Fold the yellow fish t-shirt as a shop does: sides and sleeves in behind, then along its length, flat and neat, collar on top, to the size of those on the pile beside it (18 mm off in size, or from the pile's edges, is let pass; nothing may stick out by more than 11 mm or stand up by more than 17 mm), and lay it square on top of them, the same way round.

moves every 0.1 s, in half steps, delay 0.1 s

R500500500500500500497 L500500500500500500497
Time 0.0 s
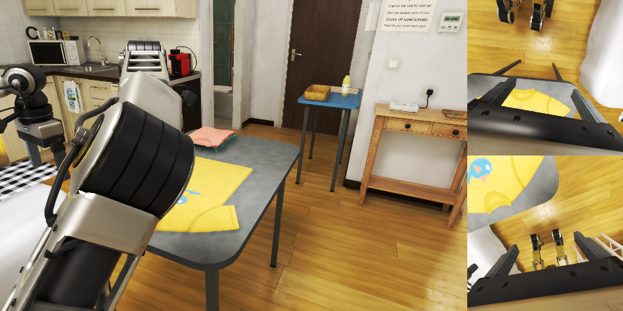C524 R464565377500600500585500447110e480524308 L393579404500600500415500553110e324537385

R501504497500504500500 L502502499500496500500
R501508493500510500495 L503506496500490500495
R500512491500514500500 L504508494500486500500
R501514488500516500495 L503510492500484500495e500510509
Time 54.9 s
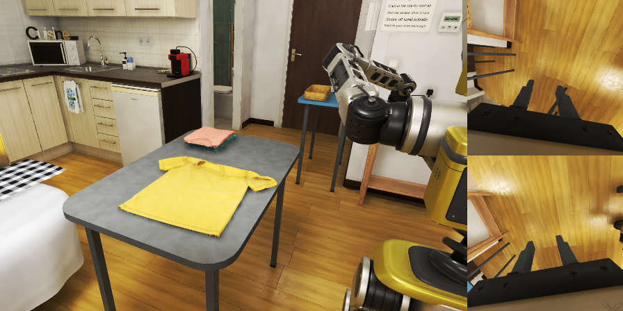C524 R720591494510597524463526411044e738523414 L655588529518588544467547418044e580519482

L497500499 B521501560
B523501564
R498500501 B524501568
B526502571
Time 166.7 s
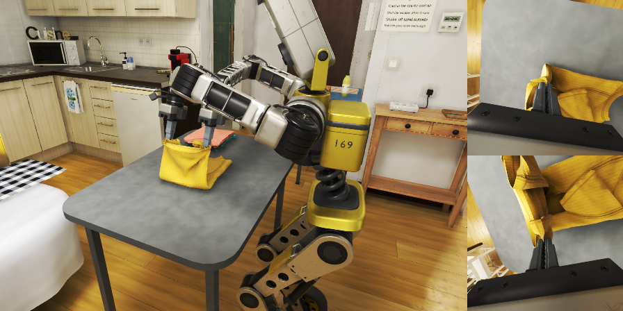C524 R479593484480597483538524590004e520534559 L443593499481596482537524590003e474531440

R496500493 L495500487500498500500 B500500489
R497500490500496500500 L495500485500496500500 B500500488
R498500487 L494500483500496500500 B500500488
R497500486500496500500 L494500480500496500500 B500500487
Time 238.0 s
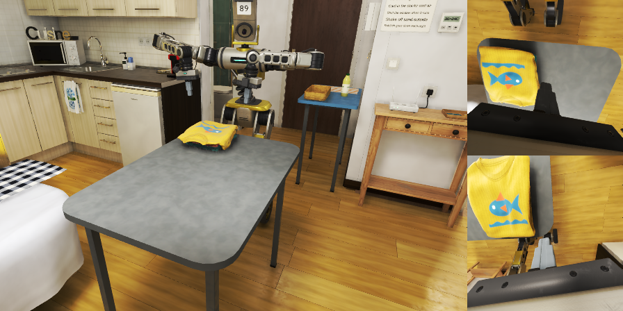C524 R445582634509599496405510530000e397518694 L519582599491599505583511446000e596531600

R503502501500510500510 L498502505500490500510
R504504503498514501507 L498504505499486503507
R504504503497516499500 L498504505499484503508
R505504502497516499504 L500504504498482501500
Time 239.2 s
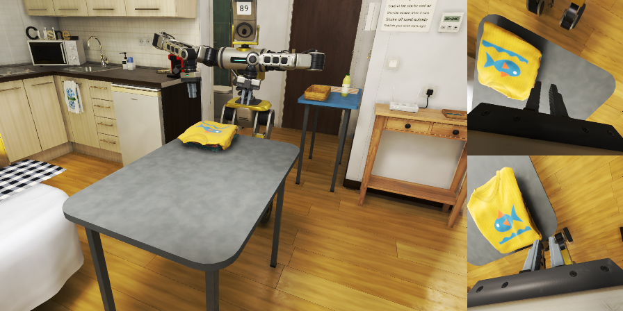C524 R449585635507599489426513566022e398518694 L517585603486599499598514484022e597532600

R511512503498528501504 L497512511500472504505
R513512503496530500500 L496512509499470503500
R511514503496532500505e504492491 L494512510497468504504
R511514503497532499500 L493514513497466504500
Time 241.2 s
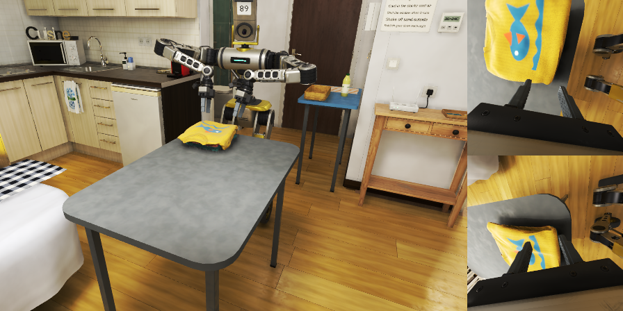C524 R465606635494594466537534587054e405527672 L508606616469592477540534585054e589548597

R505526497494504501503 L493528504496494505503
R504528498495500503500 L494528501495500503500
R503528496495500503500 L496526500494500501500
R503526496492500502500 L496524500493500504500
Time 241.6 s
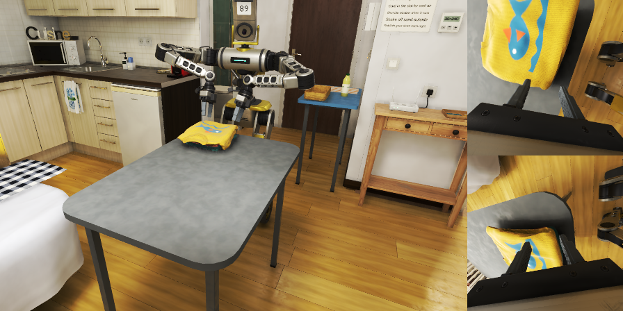C524 R466612635491592462539538584057e407533668 L506612617467591473535538586057e587553598

R502524499494500501500e510518488 L496522502495500503500
R502520499496500502500 L498520501496500502500
R501516497 L499518498
R498516496498500501500 L500518496498500501500
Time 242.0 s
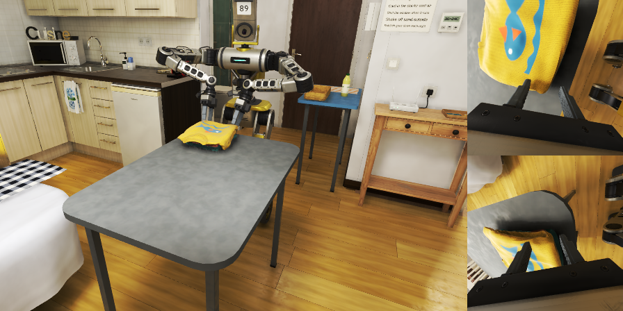C524 R467617634490590458539542582057e408536666 L506617617466589469534542584057e586556598

R498516496 L497514495
R498514496 L497514495
R497510495 L497512495
R497510495498500501500 L498510496498500501500
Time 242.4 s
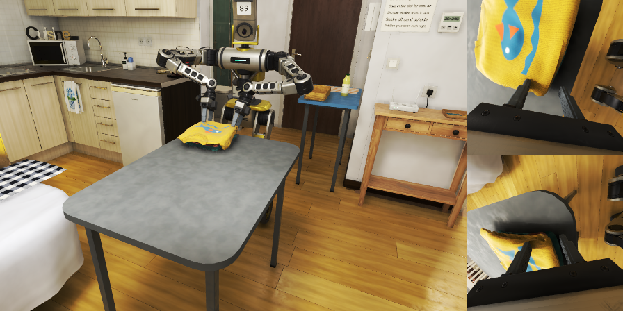C524 R466621633490590458539543582057e408538666 L505621615466589469534543584057e586558599

R497510495 L498510496
R497508495 L499508494
R498506496 L499506494
R499504498
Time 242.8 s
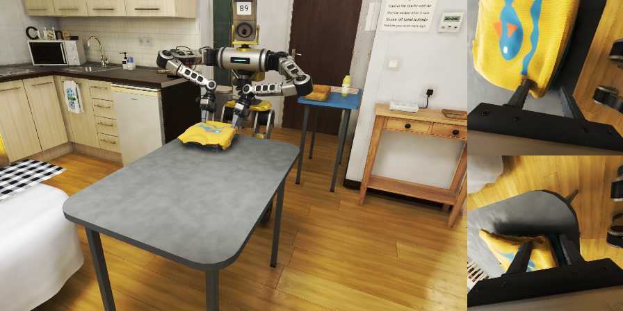C524 R466622632490590457539544581057e408539666 L505622614465588468534544584057e586559599

L500502500
hold
hold
R500500500500500500487 L500500500500500500487
R500500500500500500475 L500502500500498500475
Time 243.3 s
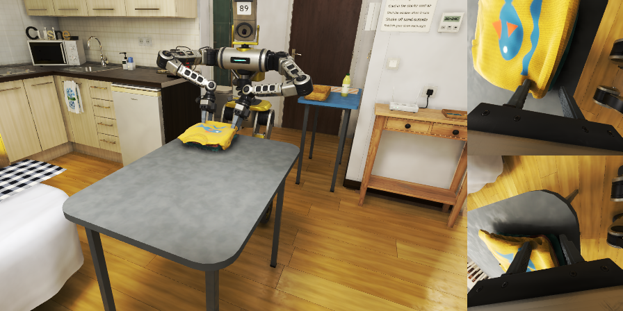C524 R466623632490590457539544581052e408540666 L505622614465588468534544583046e586559599

L500502500
hold
hold
R501502502500500500490 L502504504502500499488
R501502502500500500490
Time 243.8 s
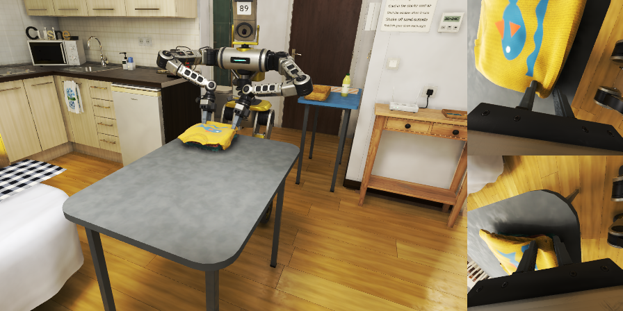C524 R466622632489589456539544581024e408539666 L504622614465588467532545583022e586559599

R501504502502500499496 L502508504504502498497
hold
hold
L500508504
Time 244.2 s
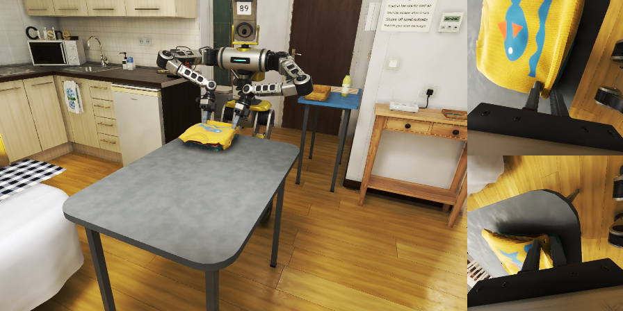C524 R466622632489589456539545581021e408539666 L505622614465588467533545583020e586559599

R501504502502500499490 L500508504502500499490
hold
R501508502502500499497 L503510505504500498500
hold
R502506504504500500494 L500510504504500498494
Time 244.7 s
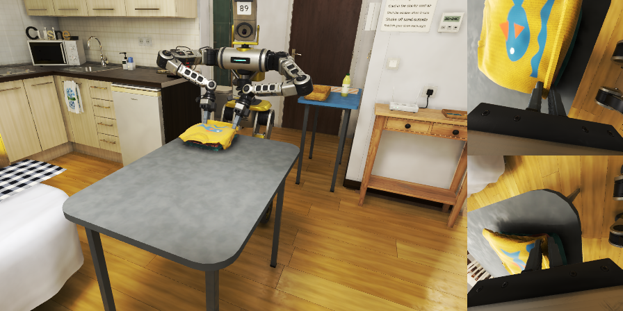C524 R466621631489589455539545580013e408539666 L505621614465587466532545583013e586559599

R502506504504500500494
R500508504502498499495 L501510506505502497495
R500508504502498499495 L501510506505502497495
L501512506
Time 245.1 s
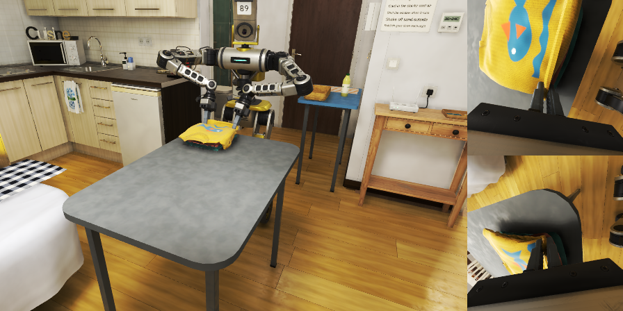C524 R466621631489589455539546580009e408539666 L504621614465587466533545583007e586559599

hold
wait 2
R501504502505500497500 L503506505505500497500
R501494502507500496500 L500498504507500496500e497486495
R500486500510498497500 L498488501509500495500
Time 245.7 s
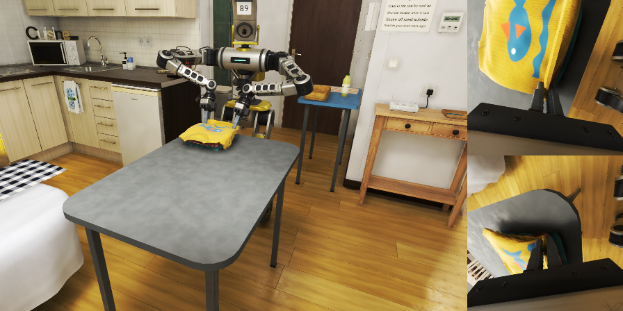C524 R466621631490589456539544581008e408538666 L505621614465588467533544583007e586557598

R498478496510498497500 L499478498510500497500
R496468493509500495500 L497468495512502496500
R495462491511500495500 L495464491512502494500
R495462489513498495500e497456513 L495462489512500494500
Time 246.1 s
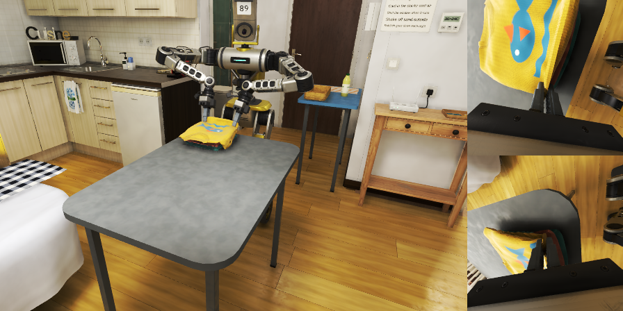C524 R465615631492592462540537584007e406532669 L504615613468591474535537586006e586552597

R494462488513498495500 L495462489512500494500
R495464487512498494500 L494464488512502494500
R494468488512500494500 L494466488513502495500
R494474488511500495500 L495472489512500496500
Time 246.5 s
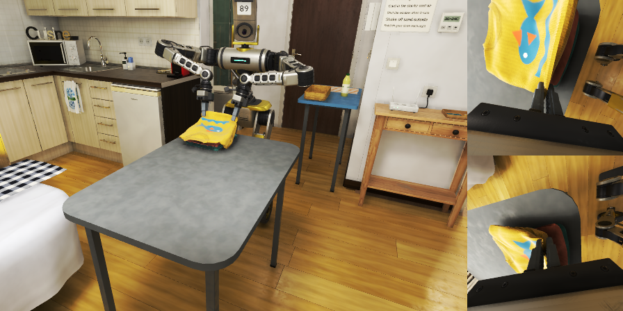C524 R464607628497596472540527587007e406524672 L503607611472595483537527589006e586546596

R496478488509498495500 L497478490509500495500
R496486493508498498500 L496486493505500497500
R498494496
hold
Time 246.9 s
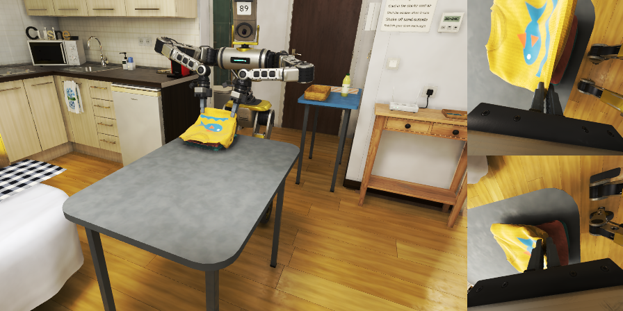C524 R463603626499597478540521589007e406522673 L502603609474596489537521590006e586544596

hold
hold
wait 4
R498490496501500497500 L499490494502500499500
R496480493503500496500 L497480490505500497500
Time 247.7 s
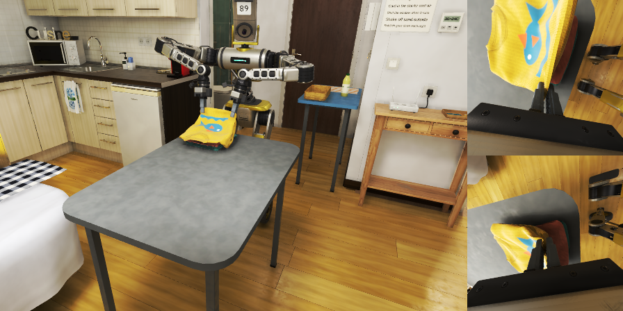C524 R463603626499598478540521589007e405522673 L502603609474596489537521591006e586544596

R494472488505500497500 L494470488505502497500
R493466486505500497500 L493468486505502497500
R493460481505498497500e503478505 L492462484507500496500e492474497
R490458480507498496500 L491458482507500496500
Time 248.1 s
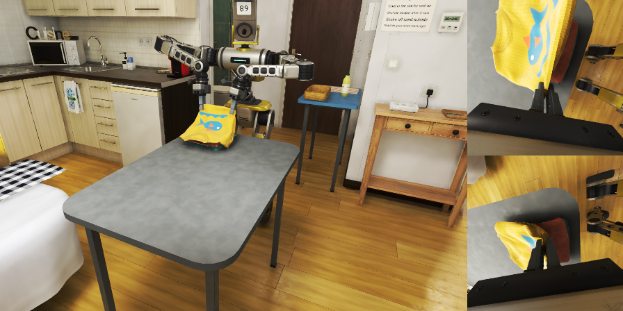C524 R461596623502598481540517590007e405519675 L501596606476597493538516591006e584540596

R491454478507500496500 L489454479507500496500
R489452479508500498500 L490450476507500496500
R488446477508498498500 L490446476508500498500
R487444475507498496500 L489444474508500498500
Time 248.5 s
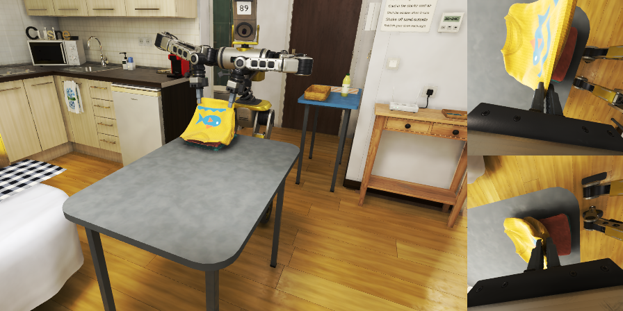C524 R459586618504599487540511591007e406516675 L498586601479598498539510592006e582535595

R488442472507500496500 L487442475505500497500
R487442471507500496500 L486442473505500497500
R487440471505500497500 L486442469505500497500
R486440469505500497500 L485440467505502497500
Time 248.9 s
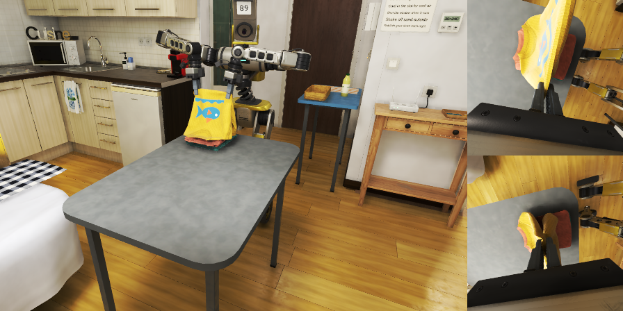C524 R456573612507599492540505592007e409513673 L496573595480598503539505592006e577529595

R486442469506500499500e520478487 L486440469505502497500
R488444472506500499500e524476485 L488442472505500497500
R490444480 L492446479
R493446486502500499500 L493448486502500499500
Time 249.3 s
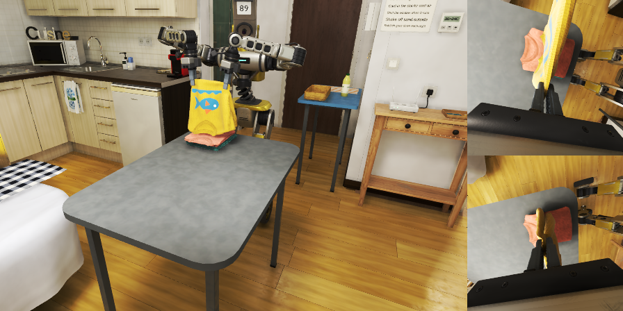C524 R454560606508600496540501592007e413508671 L493560589482598507539500592006e571524596

R496450493 L496450493
R499454498 L500454500
R503458505 L503458505
R505462509 L504462507
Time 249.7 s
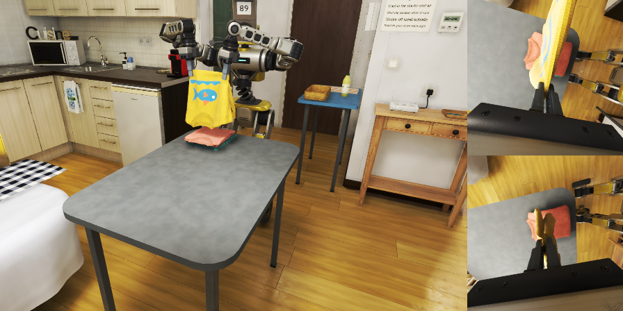C524 R453548605508600496540500592007e415505670 L493548588483598508539500592006e569519597

R505468509 L505468509
R505476509 L505474509
R503486505
L501496502
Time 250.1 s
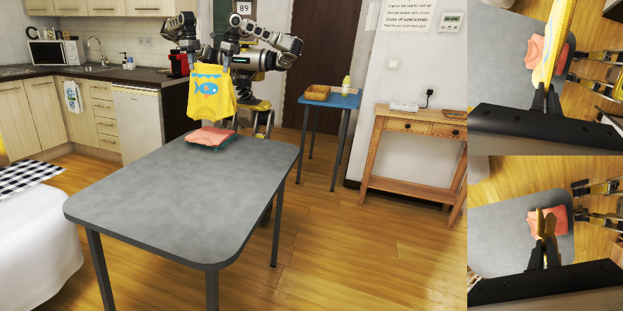C524 R454543607508600496540500592007e416503671 L493543589483598507539500592006e568516598

L500500500
hold
hold
hold
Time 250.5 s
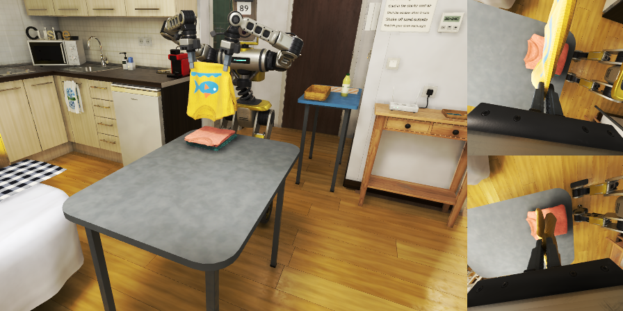C524 R454543607508600496540500592007e416503671 L493543590483598507539500592006e568516598

hold
hold
hold
hold
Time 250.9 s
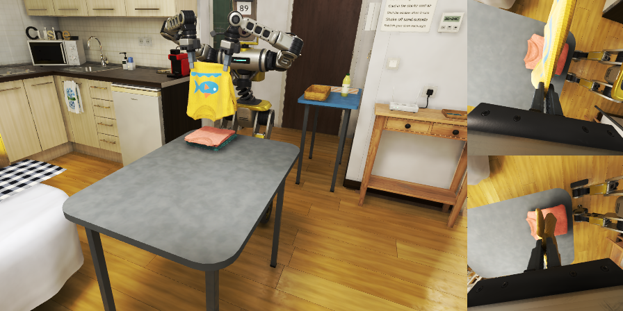C524 R454543607508600496540500592007e416503671 L493543590483598507539500592006e568516598

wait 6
B500500499
B499500496
B499500489
B498500482
B497500476
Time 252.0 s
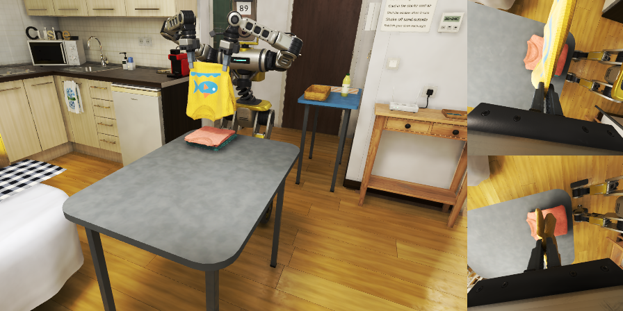C524 R452543609508600496542500591007e415503675 L491543591483598508541500591006e565516597

R498500501 L498500501 B496500469
B495500463
B495500457
R499500503 B494500451
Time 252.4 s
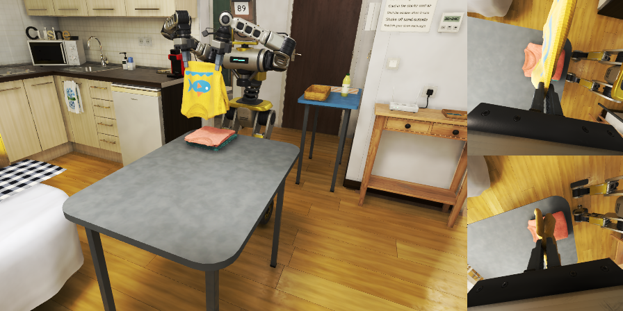C524 R444543618508600495550500586007e414503689 L481543596484598510550500586006e554516595

B494501446
B493501441
L500500500 B492500436
L498500501 B492500432
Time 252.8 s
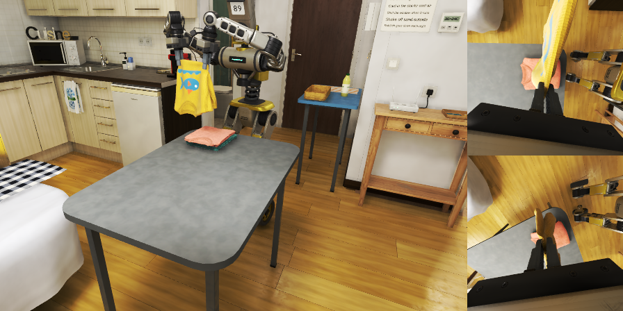C524 R432543635507600494564500577007e415503711 L465543607486598512564500577006e536516593

L499500503500502500500 B491501428
L500500500 B491501425
B491501422
B490501419
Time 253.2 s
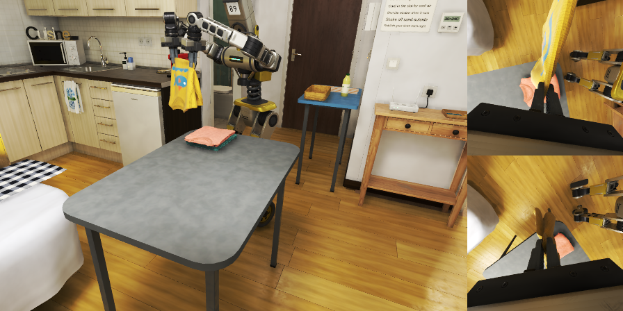C524 R421543660505600493580500561007e421503739 L447543626489598515580500560006e513516597

R498500501 B490500417
B490500417
B490501416
B490501416
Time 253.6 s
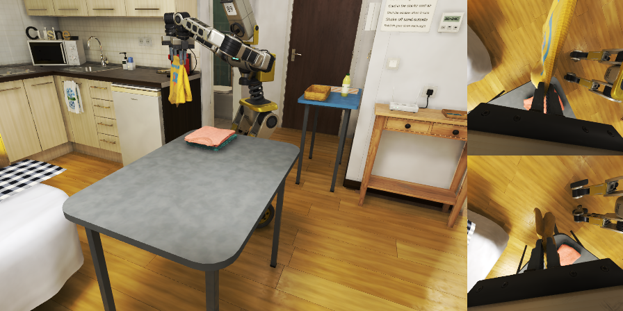C524 R416543691503600491592500539007e436503767 L432543651493598517592500538006e489516606

B490501416
B490501417
B490501419
B490501421
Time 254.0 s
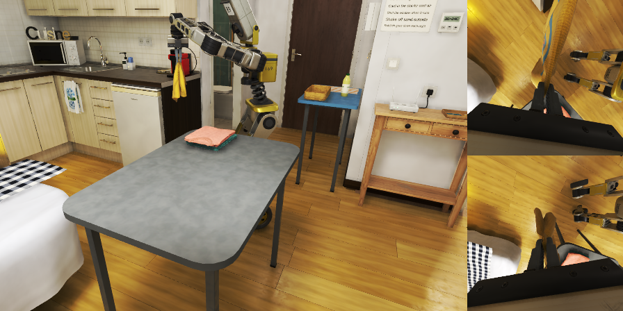C524 R420543726501600491599500511007e458503790 L424543683498598519599500511006e468516622

B491500423
B491500426
B492500430
B492501434
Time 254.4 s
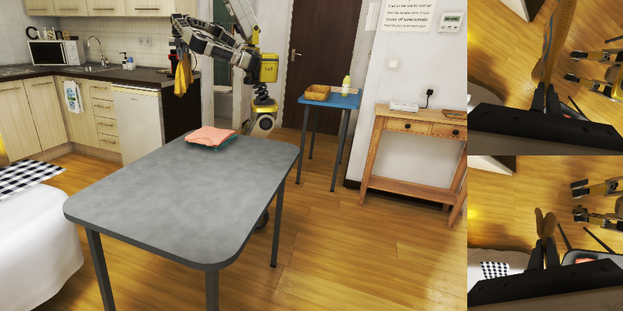C524 R428543749499600491600500491007e481503806 L424543706502598519600500490006e454516640

B493501439
B493501443
B494500448
B494500454
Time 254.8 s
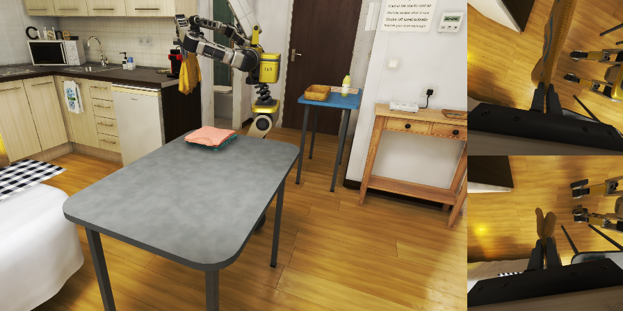C524 R440543768497600491596500473007e501503815 L428543727505598518596500472006e445516655

R499500498 B495500460
L501500497 B496500466
B497500473
B498500479
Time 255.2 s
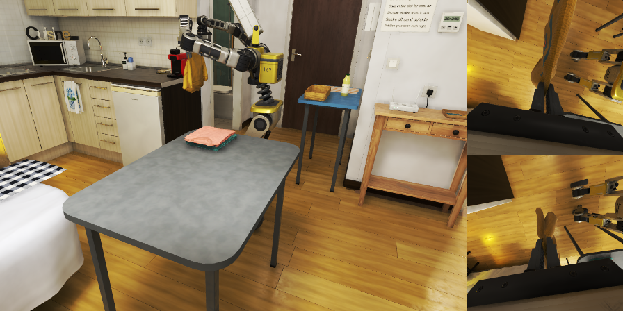C524 R449543779496600492592500462007e514503818 L433543739507598517592500462006e441516665

L499500498 B498500486
R499498498 B499500493
B497500498
B490500500
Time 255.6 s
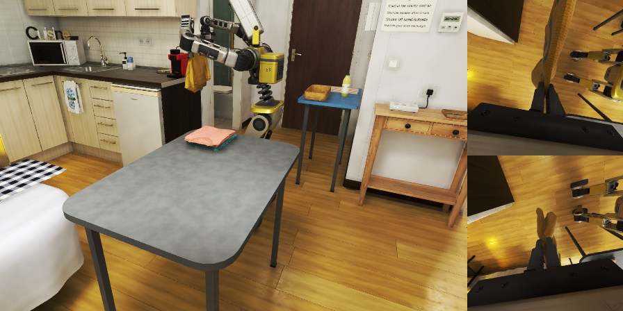C524 R452543782496600492591500459007e518503818 L434543743508598517591500458006e441517667

B478500500
B467500500
B457500500
B448500500
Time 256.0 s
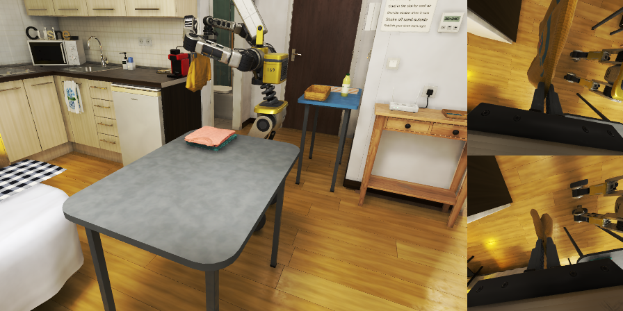C524 R464543776496600492591500459007e530503813 L446543737508598517591500458006e453517662

R502500499 B442500500
B437500500
B435500499
B434500499
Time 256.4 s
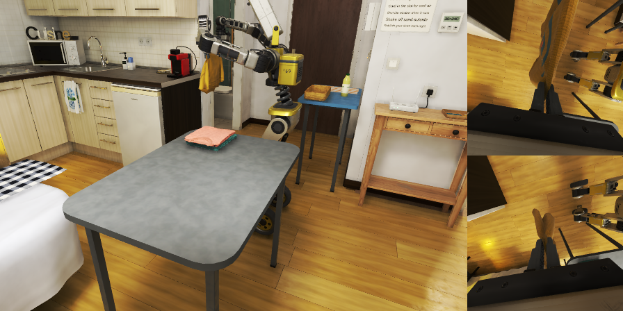C524 R486543767496600492591500459007e554503802 L468543728508598517591500458006e477517651

B436500500
B439500500
B445500500
B452500500
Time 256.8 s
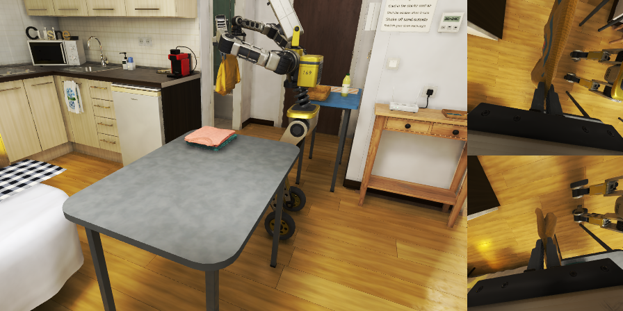C524 R511543755496600492591500459007e579503791 L493543716508598517591500458006e502517640

B461500500
B470500500
B481500500
hold
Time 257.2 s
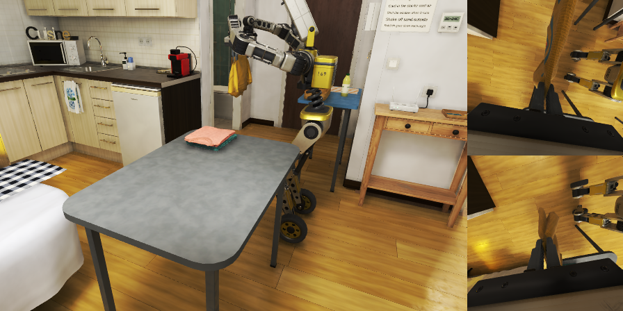C524 R526543749496600492591500459007e592503785 L508543710508598517591500458006e514517635

B498500497
B495500491
B489500483
B483500476
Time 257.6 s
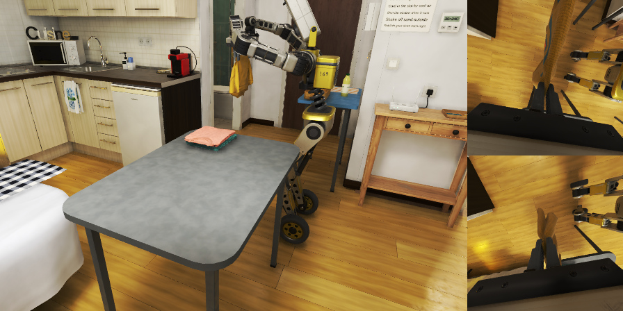C524 R528543750496600492590500457007e596503785 L510543711509598517590500457006e515517636

R503498501 B478501470
B474501464
L502498499 B471501458
L503498501 B467501452
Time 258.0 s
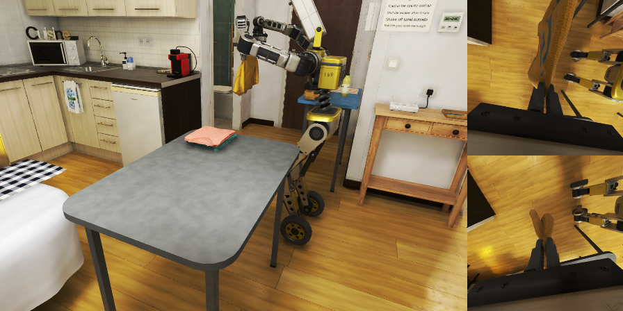C524 R545543754495600492586500448007e618503782 L522543717510598516585500448006e521517643

B463502447
B460502442
R502498499 B457503437
B454503432
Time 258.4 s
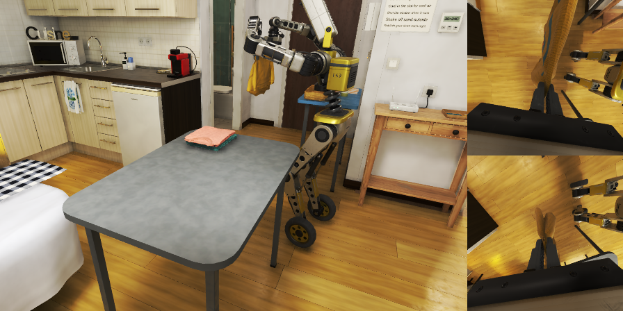C524 R573543757494600493576500435007e651503772 L545543725513598514575500434006e532516652

B451503428
R502500499 B449503425
B447504422
L500500500 B446504420
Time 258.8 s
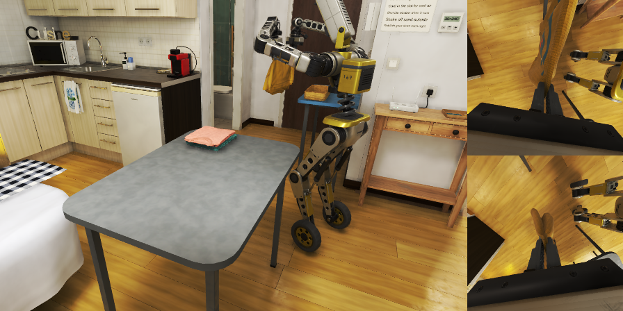C524 R611543755493600495559500420007e691503751 L576543729515598511559500419006e548516662

B444505418
B443505417
B443504416
B443504416
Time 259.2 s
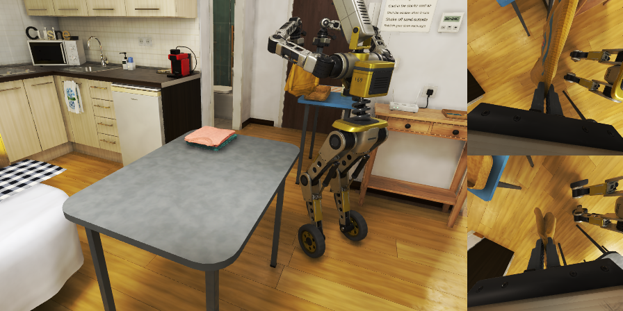C524 R651543741491600497538500407007e728503718 L611543726518598507537500407006e567516667

B443504416
B443505417
B445504419
B446504421
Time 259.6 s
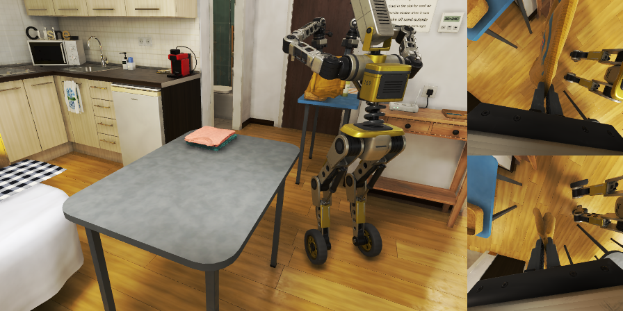C524 R688543718491600499513500401007e756503677 L645543713519598502512500401006e587516668

B448504423
B450504426
B452503430
B455502434
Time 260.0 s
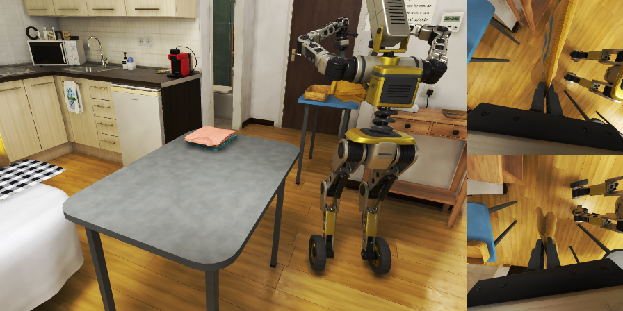C524 R715543690491600501490500401007e771503635 L672543695519598498489500401006e605516664

B458502438
B462502443
B465502449
L498500501 B469501455
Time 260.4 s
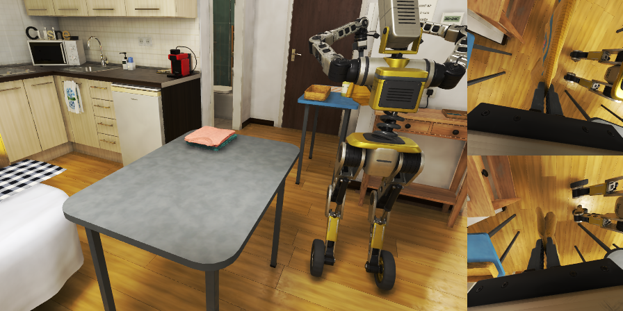C524 R731543664491600503472500404007e776503600 L690543676518598494471500404006e618516659

L498500501 B473501461
R499500503 B477501466
B482501473
L498500501 B486500480
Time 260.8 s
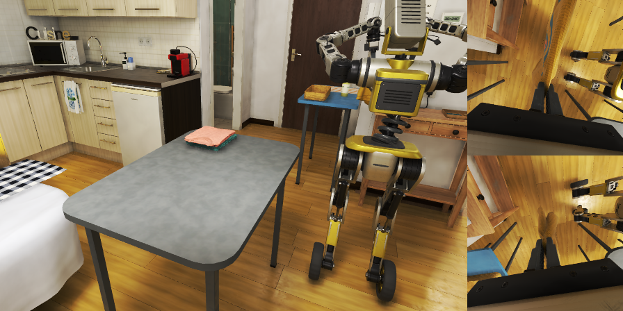C524 R738543646492600504461500408007e776503580 L699543663517598492461500408006e625516654

B491500486
R498500501 L498500501 B495500493
B496500498
B491500500
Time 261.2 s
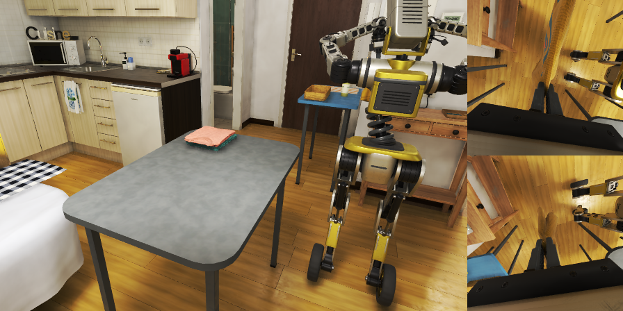C524 R740543640492600504458500409007e776503574 L701543659517598492457500410006e626517653

B482500500
B471500500
B462500500
L499498498 B454500500
